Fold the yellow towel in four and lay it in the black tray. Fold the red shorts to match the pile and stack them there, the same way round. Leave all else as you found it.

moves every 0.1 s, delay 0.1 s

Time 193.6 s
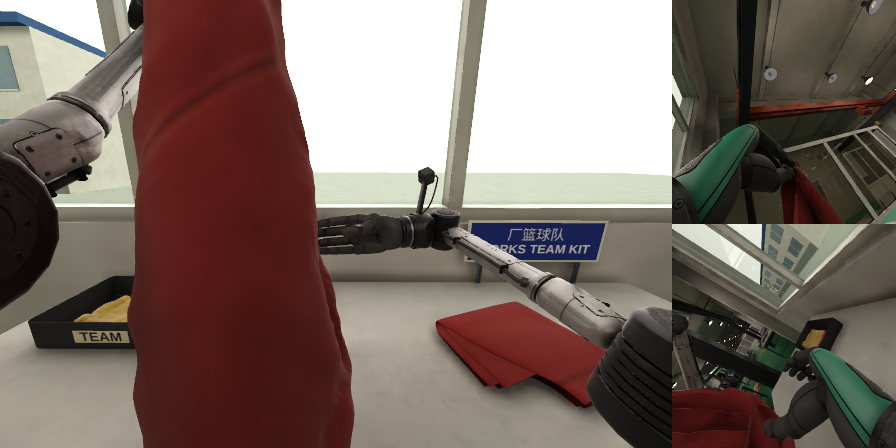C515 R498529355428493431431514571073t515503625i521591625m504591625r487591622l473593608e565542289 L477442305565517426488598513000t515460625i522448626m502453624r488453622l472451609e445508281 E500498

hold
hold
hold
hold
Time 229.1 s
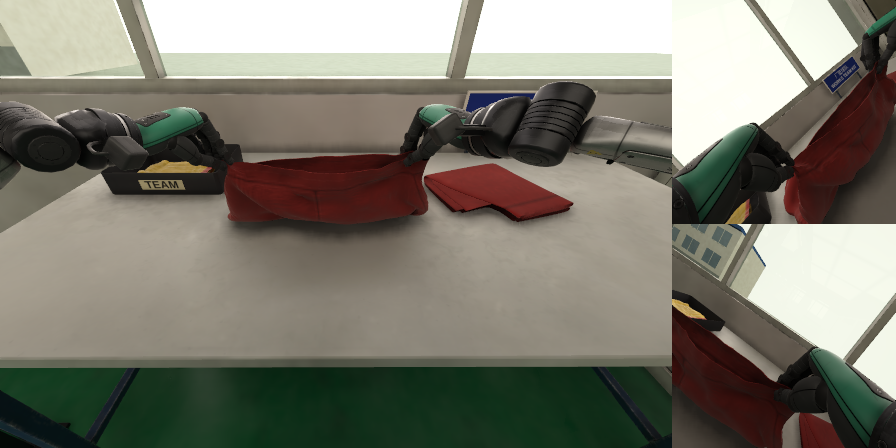C537 R534545364476583550479445581000t516543625i522555627m505551627r487547622l472549609e612525261 L450545360529581552461559429000t515458624i522447627m502453625r488453622l472451609e383555255 E500520

R503499515 L503499515 B484504500
R503499514 L502499514 B485504499
R503500514 L502499514 B486503499
R503499514 L502499514 B486503499
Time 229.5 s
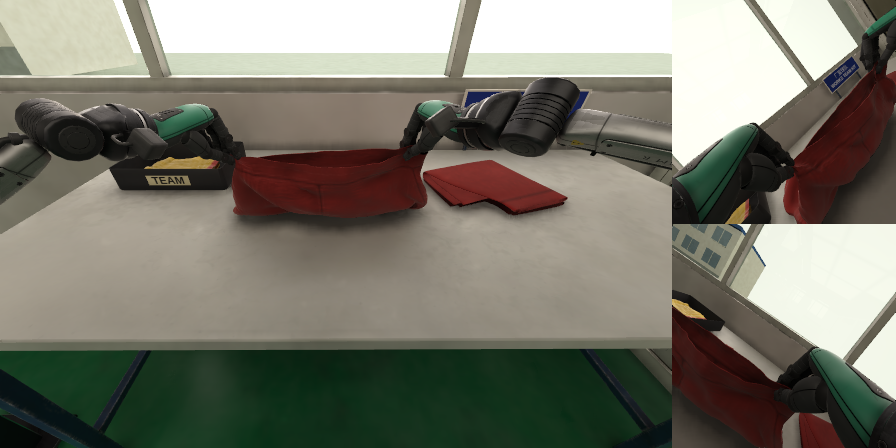C537 R535545370476583550479445581000t516543625i522555627m505551627r487547622l472549609e610525264 L452545366529581552461559429000t515458624i522447627m502453625r488453622l472451609e387556261 E500520

R503500513 L503500513 B486502500
R503499512 L502499511 B487503500
R501498511 L502499510 B488502500
R502499511 L502500510 B489503499
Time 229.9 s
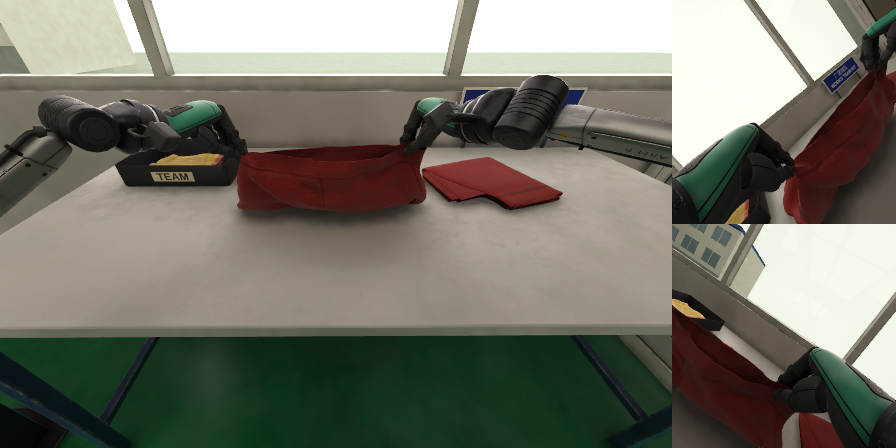C537 R536545376476583550479445581000t516543625i522555627m505551627r487547622l472549609e607524267 L453545372529581552461559429000t515458624i522447627m502453625r488453622l472451609e390557265 E500520

R502500510 L502500510500500501500 B490502499
R502500508 L501498509 B491502500
R502499507 L501499507 B492501500
R502499507 L501500506 B493501500
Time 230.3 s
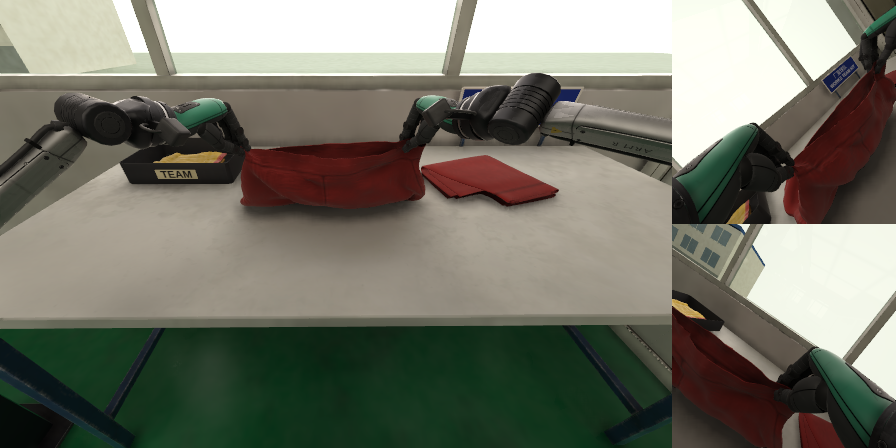C537 R537545380476583550479445581000t516543625i522555627m505551627r487547622l472549609e605524269 L453545376528581552461559429000t515458624i522447627m502453625r488453622l472451609e393557268 E500520

R501499506 L501499505 B494501500
R501500505 L501499505 B495501500
R501500503 L501499504 B496501500
R501499502
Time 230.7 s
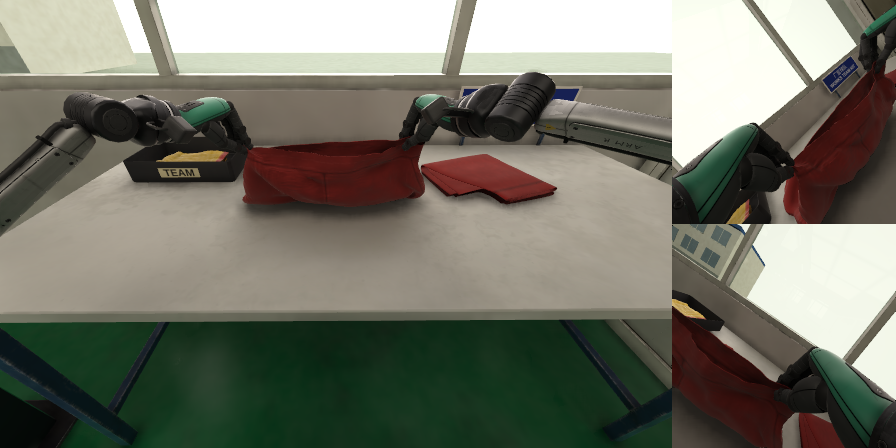C537 R537545383476583550479445581000t516543625i522555627m505551627r487547622l472549609e604524270 L454545378528581552461559429000t515458624i522447627m502453625r488453622l472451609e395556270 E500520

L500500501 B499501500
hold
hold
hold
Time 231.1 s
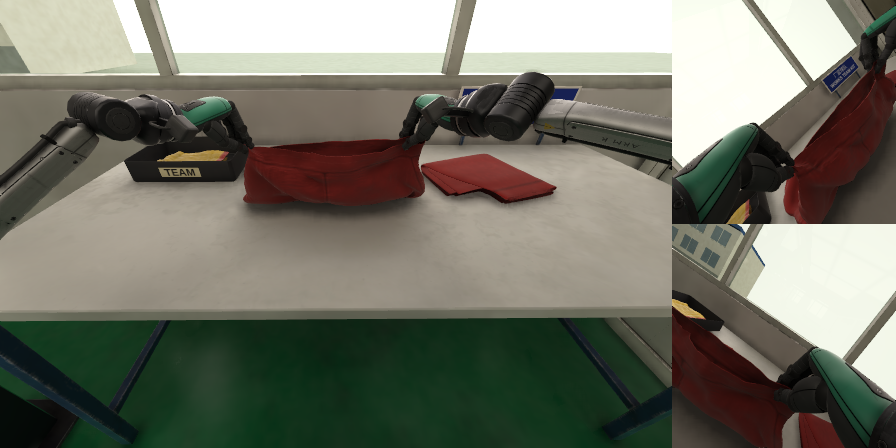C537 R537545383476583550479445581000t516543625i522555627m505551627r487547622l472549609e604524270 L454545379528581552461559429000t515458624i522447627m502453625r488453622l472451609e395556270 E500520

hold
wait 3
R500501497 L500500498
R500502495 L500501495
R500504492499500500500 L500503492
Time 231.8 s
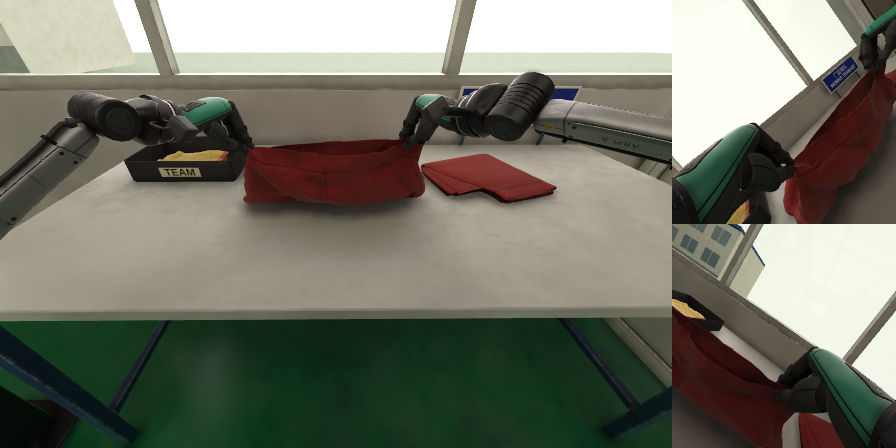C537 R537545383476583551479445581000t516543625i522555627m505551627r487547622l472549609e604524270 L454545379528581552461559429000t515458624i522447627m502453625r488453622l472451609e395557270 E500520

R499505489 L500505490499500500500
R499507486499500499500 L500506488
R500509485499500499500 L500508486498500501500
R500509485498500500500 L499508485
